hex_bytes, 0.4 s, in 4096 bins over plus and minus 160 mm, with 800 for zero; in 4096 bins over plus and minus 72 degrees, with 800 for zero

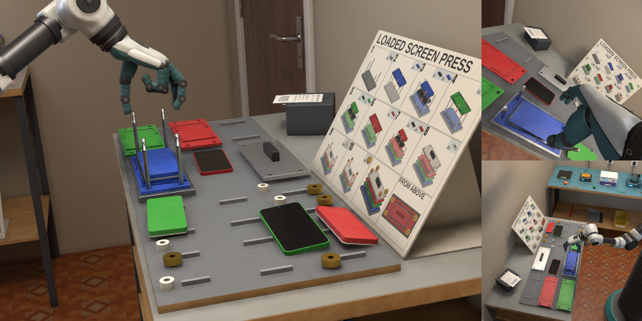R -188 303 1271, 0 100 0, 97 0 24, 77, tips 15 1 125, 24 93 125, 6 92 125, -10 40 66, -22 39 59. Base. Camera 1327, -2 32 95, 100 7 0

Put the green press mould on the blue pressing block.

7F87DD7ED80080080033A80080080080080080080080080080080080080080080084B7F9835
